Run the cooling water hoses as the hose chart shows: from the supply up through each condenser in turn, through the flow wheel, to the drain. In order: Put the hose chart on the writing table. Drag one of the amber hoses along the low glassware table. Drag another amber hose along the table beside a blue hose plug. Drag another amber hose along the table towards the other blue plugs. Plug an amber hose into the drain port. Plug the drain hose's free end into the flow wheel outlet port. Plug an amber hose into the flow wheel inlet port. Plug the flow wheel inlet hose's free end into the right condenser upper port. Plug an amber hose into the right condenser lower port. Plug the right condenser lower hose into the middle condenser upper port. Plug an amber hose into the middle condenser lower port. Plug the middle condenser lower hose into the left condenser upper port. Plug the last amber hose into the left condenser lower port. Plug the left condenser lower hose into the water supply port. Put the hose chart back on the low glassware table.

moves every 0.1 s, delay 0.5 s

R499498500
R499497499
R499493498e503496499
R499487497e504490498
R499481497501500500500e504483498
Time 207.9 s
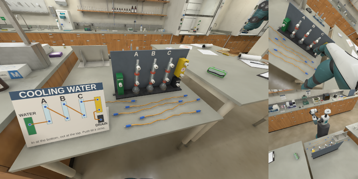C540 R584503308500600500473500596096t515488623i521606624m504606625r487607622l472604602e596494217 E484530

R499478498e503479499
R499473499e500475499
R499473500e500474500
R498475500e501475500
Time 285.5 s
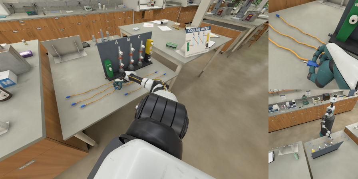C550 R461669393469588464425500566003t518532607i520557608m507545563r490543556l478541551e542601334 E436549

hold
hold
hold
hold
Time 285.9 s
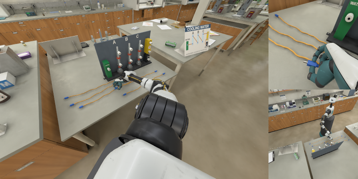C550 R459669392468588464425500566003t518532607i520557608m507545563r490543556l478541551e539602332 E436549

hold
hold
hold
hold
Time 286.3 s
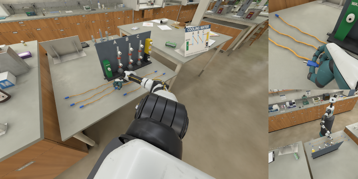C550 R460669392468588463425500566003t518532607i520557608m507545563r490543556l478541551e539602332 E436549

R499499491
R497501483501500499500
R487504477502500499500
R474505474503500498500
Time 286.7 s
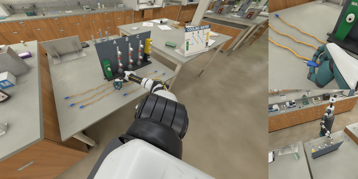C550 R460669392468588464425500566003t518532607i520557608m507545563r490543556l478541551e539602332 E436549

R462505472503501498500
R456503472503503499500
R455503469503505499500
R458503466502506499500
R460503462501508499500t501510494i500488494
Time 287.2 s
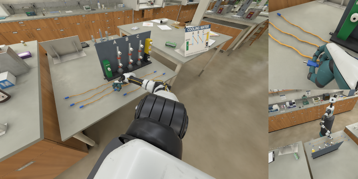C550 R456671385469588465424500566003t518532607i520557608m507545563r490543556l478541551e541606328 E436549

R464503461500509499500t502512493i501486493
R465501459500511500500t502510494i501488494
R468500460500512500500t501509495i502490495
R473503465499511501500
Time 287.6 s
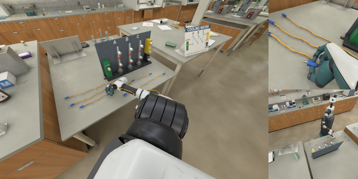C550 R436673371469590470429499570003t518532607i520557608m507545563r490543556l478541551e530620317 E436549

R479507474499509501500
R488511484500506500500t501509494
R495511491
R500507497
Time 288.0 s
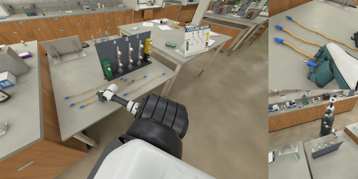C550 R422674355465590475440500580003t518532607i519557608m507545563r490543556l478541551e518631299 E436549

hold
hold
hold
Rt500505497i501494497
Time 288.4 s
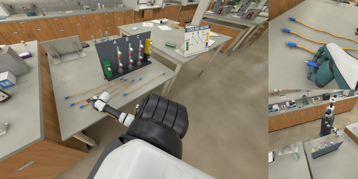C550 R416679348463590477448500585004t518532607i519557608m507545563r490543556l478541551e511634290 E436549

Rt501500500i500499500
Rt500498500i500502500
Rt500495500i500504500
Rt499491500i499510499m500499503r500499502l500499501
Rt499491500i498510499m500499507r500496503l501497503
